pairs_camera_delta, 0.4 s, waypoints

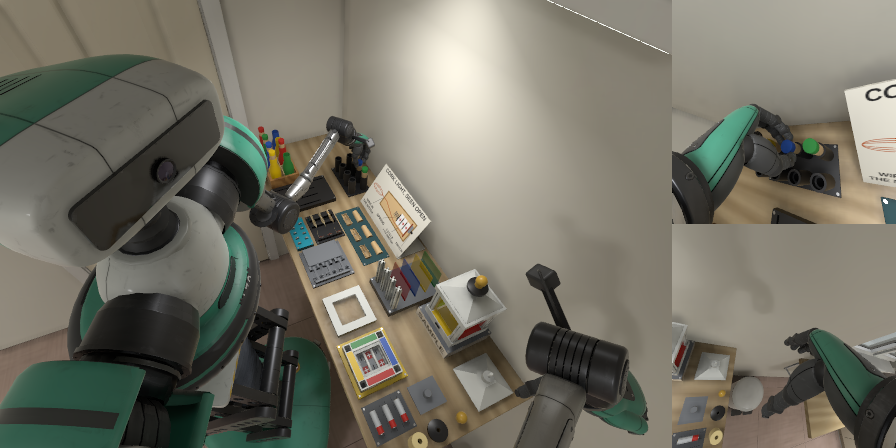R 323 237 465, -1 62 78, 100 3 -1, 96, tips 15 -12 123, 21 106 124, 4 106 125, -13 107 122, -28 104 102. L 85 -226 1194, 0 63 78, -61 62 -50, 18, tips 15 -28 125, 24 -61 126, 7 -62 126, -10 -40 66, -22 -39 60. Base. Camera 894, 1 -62 -78

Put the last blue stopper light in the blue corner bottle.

L: position x=+0 y=-36 z=-44 grip=-18 thumb thumb_x=+1 thumb_y=-15 thumb_z=-4 index index_x=-2 index_y=+4 index_z=-2 middle middle_x=-1 middle_y=+6 middle_z=-3 ring ring_x=+0 ring_y=+0 ring_z=-4 little little_x=+1 little_y=+0 little_z=-3 | base forward=+0 left=+0 turn_left=+0.0
